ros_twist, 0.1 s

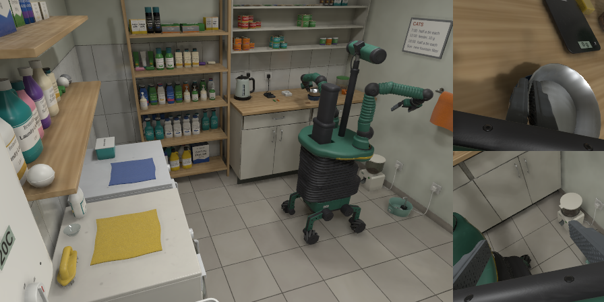R 340 -181 1099, 21 73 -65, 95 -31 -5, 110. L 249 869 949, 58 50 -65, 80 -51 33, 6. Base. Camera -1418 -1692 1806, 26 84 -47, 96 -29 1

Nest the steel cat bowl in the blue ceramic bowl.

right_twist: {linear: {x: 0.000, y: 0.000, z: 0.000}, angular: {x: 0.00, y: 0.00, z: 0.00}}
right_gripper: {position: 0.110}
left_twist: {linear: {x: 0.002, y: 0.001, z: -0.061}, angular: {x: 0.00, y: 0.00, z: 0.00}}
left_gripper: {position: 0.000}
cmd_vel: {linear: {x: 0.000, y: 0.000}, angular: {z: 0.00}}
